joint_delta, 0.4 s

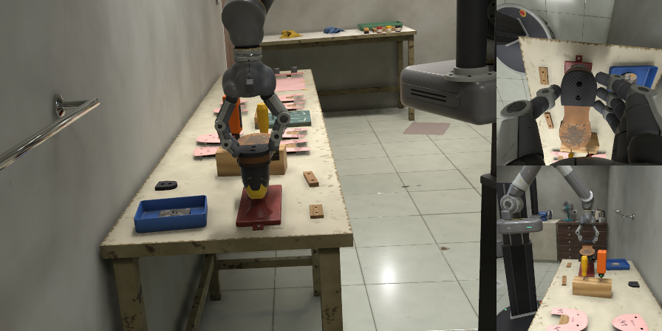R joints -67 30 1 111 -12 44 -10, 252 472 185, 1 2 -100, 39 92 2, 65, tips 0 -46 175, 30 36 177, 0 42 178, -30 41 178. Torso joints 840. Base. Camera -993 926 518, 91 -32 -28, -35 -93 -8

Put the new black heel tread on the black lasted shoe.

R500501500499500500500510t500494500i500505500m500506500r500506500 B500500500
